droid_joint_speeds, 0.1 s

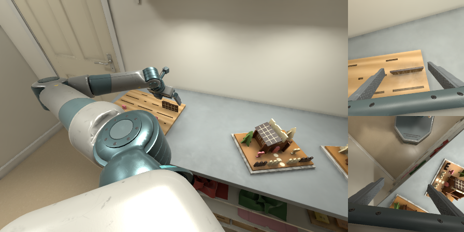R joints 104 17 -84 89 -77 100 -106, 600 -25 300, 0 0 -100, 0 100 0, 128. L joints 103 126 -108 127 -127 64 51, 298 724 99, 42 38 -82, 67 -74 0, 128. Torso joints 754. Base. Head 69 43. Camera 83 80 605, 26 68 -68, 93 -36 0

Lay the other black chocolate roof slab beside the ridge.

[0.00, 0.00, 0.00, 0.00, 0.00, 0.00, 0.00, 0.00, 0.07, -0.03, -0.43, -0.11, -0.31, -0.26, 0.15, 0.00, 0.000, 0.000, 0.000, 0.00, 0.00, 0.00]
